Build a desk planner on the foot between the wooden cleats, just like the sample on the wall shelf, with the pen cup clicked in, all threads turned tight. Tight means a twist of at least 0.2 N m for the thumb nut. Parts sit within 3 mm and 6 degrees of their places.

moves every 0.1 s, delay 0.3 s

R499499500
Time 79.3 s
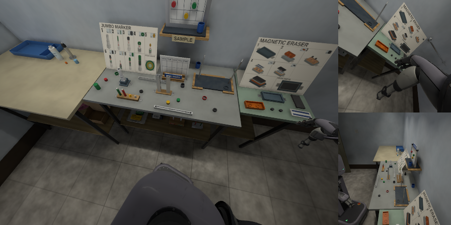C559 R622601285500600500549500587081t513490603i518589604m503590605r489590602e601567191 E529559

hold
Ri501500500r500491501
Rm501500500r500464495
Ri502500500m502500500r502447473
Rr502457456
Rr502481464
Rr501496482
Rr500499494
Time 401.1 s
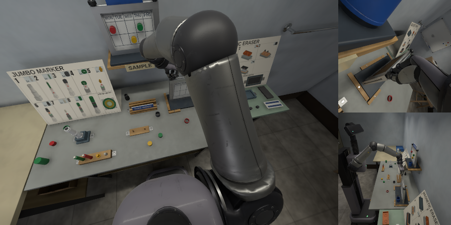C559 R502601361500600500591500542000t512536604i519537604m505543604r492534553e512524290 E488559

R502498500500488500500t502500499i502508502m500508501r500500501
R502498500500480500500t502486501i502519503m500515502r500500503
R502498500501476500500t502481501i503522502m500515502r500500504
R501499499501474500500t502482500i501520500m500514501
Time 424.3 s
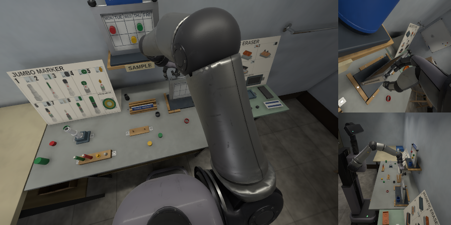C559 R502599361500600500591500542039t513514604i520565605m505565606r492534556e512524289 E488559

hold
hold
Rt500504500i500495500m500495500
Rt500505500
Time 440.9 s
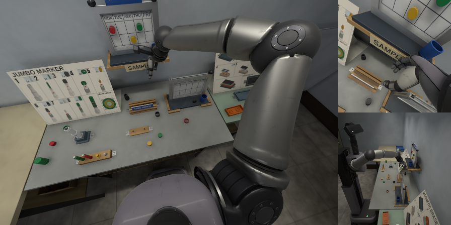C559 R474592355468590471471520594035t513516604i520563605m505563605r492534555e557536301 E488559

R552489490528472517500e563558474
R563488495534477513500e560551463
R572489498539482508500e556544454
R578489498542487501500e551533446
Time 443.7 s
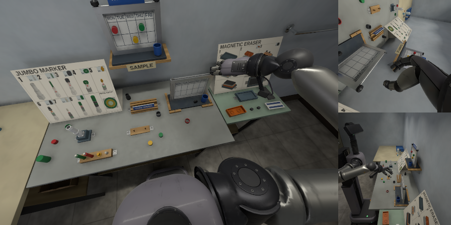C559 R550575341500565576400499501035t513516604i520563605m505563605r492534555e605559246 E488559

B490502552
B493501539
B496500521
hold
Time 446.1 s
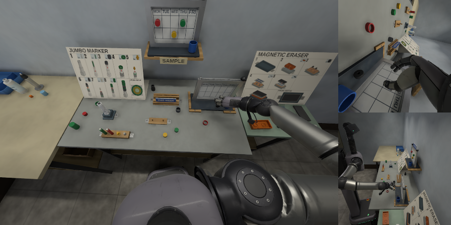C559 R572628341500564577400499501035t513516604i520563605m505563605r492534555e606572241 E488559

hold
hold
hold
hold
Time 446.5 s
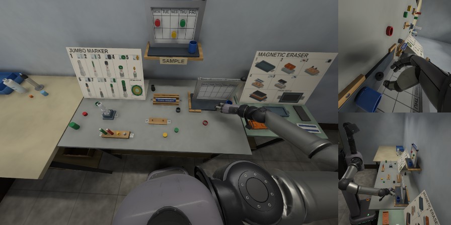C559 R576638340500564577400500500035t513516604i520563605m505563605r492534555e606574244 E488559

hold
hold
R498499501
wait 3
R499503503
R499506506
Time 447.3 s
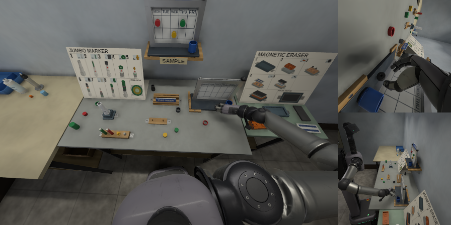C559 R576638340500564576400500501035t513516604i520563605m505563605r492534555e606574244 E488559

R499511510
R498513513
R498514514
R498512513t500504500i500496500m500496500
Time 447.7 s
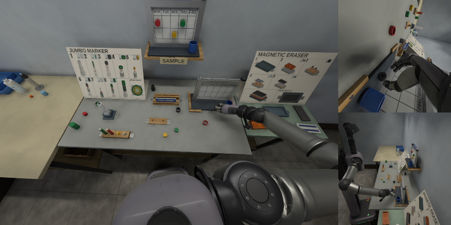C559 R576640342500564577400500501035t513516604i520563605m505563605r492534555e606574246 E488559

R499509511i500495500
R500506508t500504500i500495500m500495500
Rt500504500i500495500m500495500
R499501502i500495500m500496500
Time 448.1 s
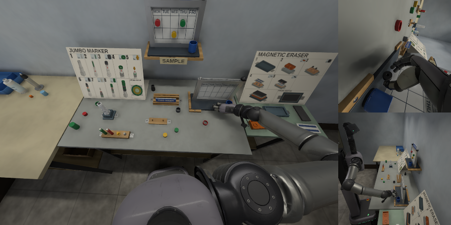C559 R575645346500564576400500501029t513518604i520560605m505560605r492534555e606576252 E488559

Rt500503500i500495500m500495500
R499500500t500499500i500499500m499500500
Rt500505499i500498499m500499499r500500499
Rt501508499i499498499m500498499r500500497
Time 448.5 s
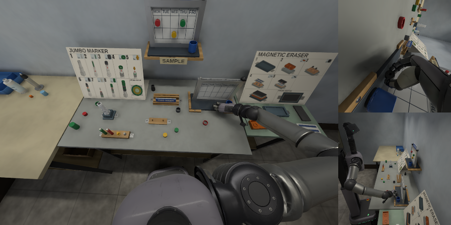C559 R576646347500564576400500501022t513520604i520555606m505555605r492534555e606576254 E488559

hold
Rt501507499i499496499m500497499
Ri500495499m500496499r500500498
Rr500500498
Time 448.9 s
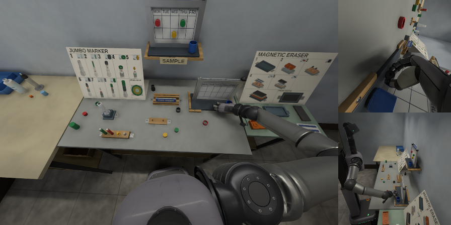C559 R576646347500564577400500501021t513522604i520556605m505555605r492534553e606576254 E488559

Rr500500498
hold
Ri499496499r500501498
hold
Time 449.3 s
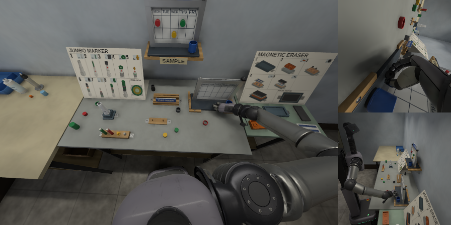C559 R576646347500564577400500501021t513522605i520555605m505555605r492534551e606576254 E488559

R499498499
R499496498
R499492495
R499486492
R500482487498500500500
R502481481494500500500
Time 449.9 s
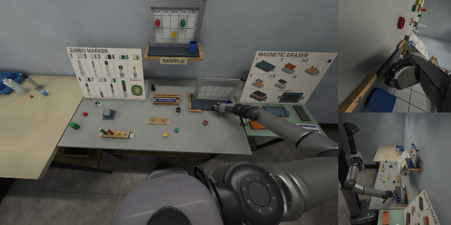C559 R576645347500564576400500501021t513522605i520555605m505555605r492535549e606576253 E488559

R505482472487500500500
R508484463479500500500
R511487458472500500500
R511490458467500500500
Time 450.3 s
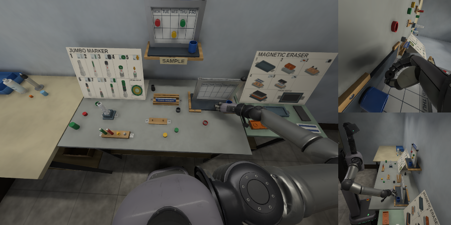C559 R576640342500567574400500501021t513522605i520555605m505555605r492535549e606573246 E488559

R509494463464500500500
R505497470463500500500
R502499477463500500500
R501500480463500500500
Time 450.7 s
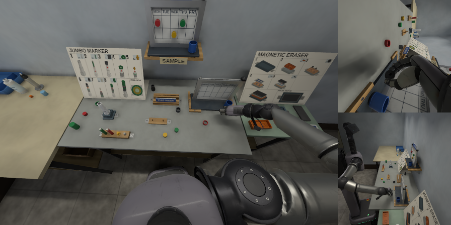C559 R579636328500587550400499501021t513522605i520555605m505555605r492535549e606568242 E488559

R500501481463500500500
R500503481463500500500
R498505479463500500500
R497508477463500500500
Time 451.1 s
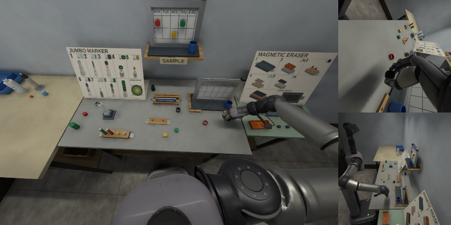C559 R581637319499599510400499501021t513522605i520555605m505555605r492535549e606568249 E488559

R495512473464500500500
R493515471465500500500
R493515473470500500500
R494513478476500500500
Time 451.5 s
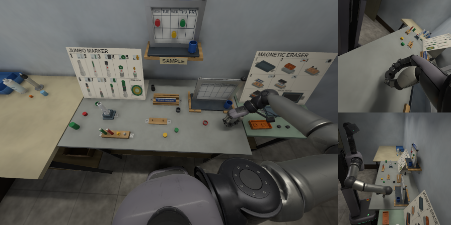C559 R580639310499595468400499501021t513522605i520555605m505555605r492535549e605572259 E488559

R496508486485500500500
R498504492492500499500
hold
R499500499
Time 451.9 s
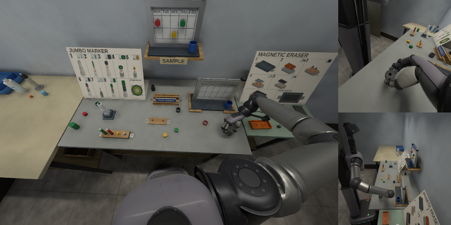C559 R579643301499579439400499502021t513522605i520555605m505555605r492535549e603575265 E488559

R499499500500500500500
hold
hold
R499502500502500499500
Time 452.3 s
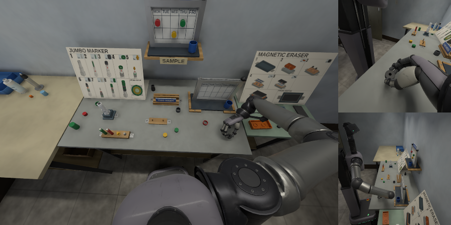C559 R578644299499576435400500501021t513522605i520555605m505555605r492535549e603576266 E488559

R499504500503500498500
R499507499505500497500
R499509499506500497500
R498510499506500497500
R499510499
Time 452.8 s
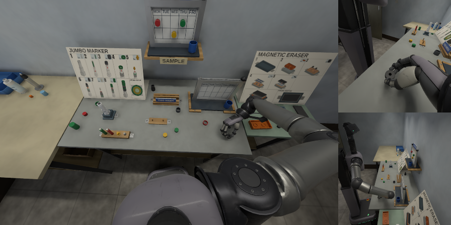C559 R578645299500578437400501502021t513522605i520555605m505555605r492535549e603575265 E488559

R499507499
R499505500
R499503500
hold
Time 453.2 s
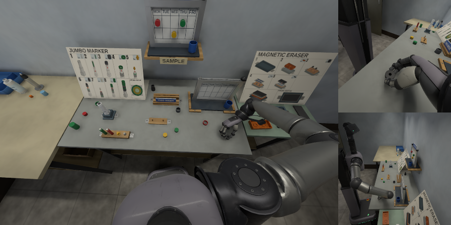C559 R578648299502581442400504502021t513522605i520555605m505555605r492535549e603575264 E488559

hold
Rt500506499i500497500m500499500
Rt500502500i500499500
R499501500500500499500t500499500i500501500m500501500
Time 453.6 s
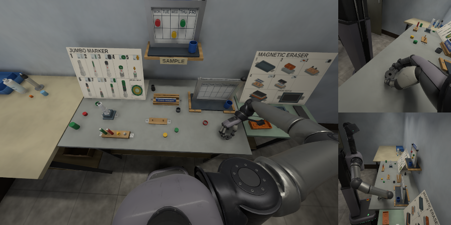C559 R578649299502581442400504502021t513521605i520555605m506554605r492535549e603575265 E488559

Rt500498500i500502500m500502500
Rt500497500i500504500m500504501
R499500500t500497500i500505500m500506501
Rt500494499i500508499m500511501r500499503
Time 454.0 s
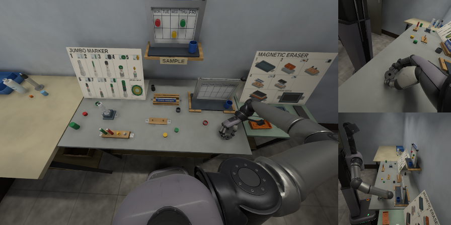C559 R578649299503581442400504502023t513519605i520555606m506554604r492535549e603575265 E488559

R499500500t500496500i500506500m499513502r500499504
Rt500498500m499513502r500499505
Rm499511501r500500504
Rm499510502
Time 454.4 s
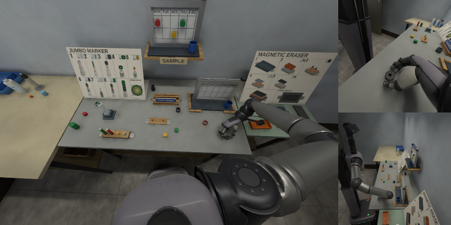C559 R578649299503581442400505502035t513514604i520563605m506560604r492534551e603575264 E488559

hold
hold
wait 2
R499499501
R498496503m499506503
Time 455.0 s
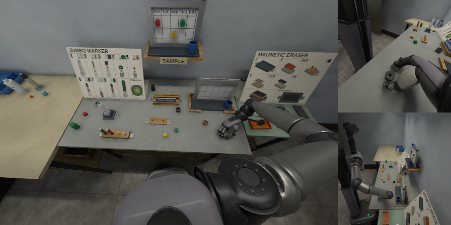C559 R578649299503581442400504502039t513514605i520565606m505566604r492534555e603575265 E488559

R498490506
R498485508m499503502
R498482509503498501500m500497499
R498481508508496502500t500498500i500502500
R498483505515492503500m501496498
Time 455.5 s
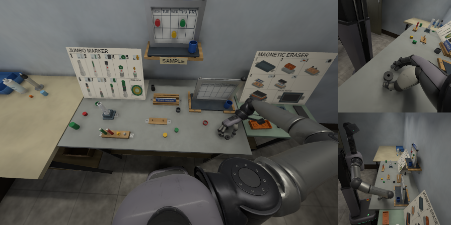C559 R578646301503581442400505502042t513514605i520565606m504571607r492534555e603575264 E488559

R498485502521489504500
R498487500525487505500e506486474
R498488499528486506500e505484471
R498489498529485506500e504484469
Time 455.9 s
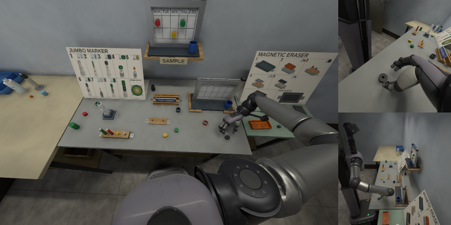C559 R578641303504589454400502495042t513512605i520566606m505567605r492534555e604573261 E488559

R498490498527486506500e503486471
R498492498522488505500
R498494499516491504500
R499497500510495502500
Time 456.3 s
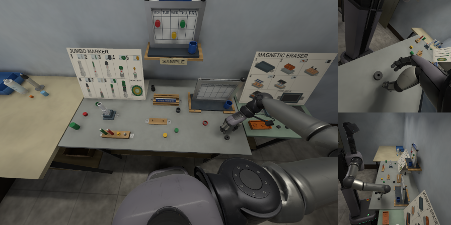C559 R577638304503599485402500478042t513512605i520567606m505567605r492534555e606568251 E488559

R499498500
hold
hold
hold
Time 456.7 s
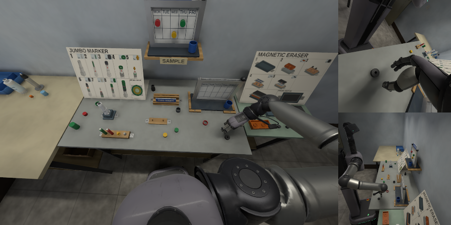C559 R577637304500600500404500471042t513512605i520567606m505567605r492534555e606566246 E488559

R500505497
R501510493
R502518489
R502522486t500504500i500495500m500496500
R502524488i500498500m500498500
